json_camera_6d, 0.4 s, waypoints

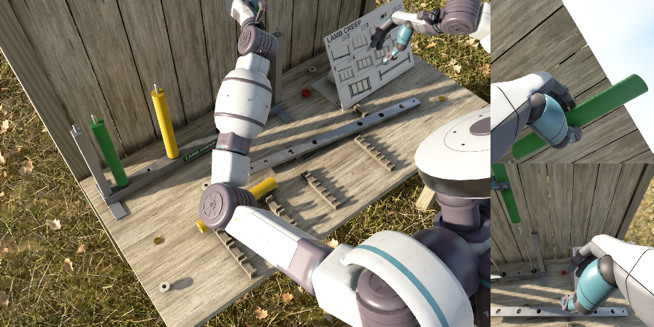R 406 -333 1353, -42 61 67, -18 -78 60, 50, tips 22 23 153, 33 94 155, 9 93 155. L 29 -530 1360, 45 -72 53, 89 34 -29, 31, tips 21 -32 153, 34 -83 154, 9 -84 154. Base. Camera 1326, -4 -60 -80
{"right": {"position": [0.406, -0.333, 1.353], "rotation": [-0.887, -0.130, -0.443, -0.183, -0.781, 0.597], "gripper": 0.050, "thumb": [0.022, 0.023, 0.153], "index": [0.033, 0.094, 0.155], "middle": [0.009, 0.093, 0.155]}, "left": {"position": [0.029, -0.530, 1.360], "rotation": [-0.027, -0.603, -0.797, 0.892, 0.345, -0.291], "gripper": 0.031, "thumb": [0.021, -0.032, 0.153], "index": [0.034, -0.083, 0.154], "middle": [0.009, -0.084, 0.154]}, "base": [0.000, 0.000, 0.000]}

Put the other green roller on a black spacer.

{"right": {"position": [0.407, -0.333, 1.353], "rotation": [-0.887, -0.130, -0.443, -0.183, -0.781, 0.597], "gripper": 0.050, "thumb": [0.022, 0.022, 0.153], "index": [0.033, 0.094, 0.155], "middle": [0.009, 0.094, 0.155]}, "left": {"position": [0.035, -0.523, 1.361], "rotation": [-0.028, -0.603, -0.797, 0.892, 0.344, -0.292], "gripper": 0.016, "thumb": [0.024, -0.058, 0.145], "index": [0.032, -0.070, 0.150], "middle": [0.008, -0.071, 0.149]}, "base": [0.000, 0.000, 0.000]}
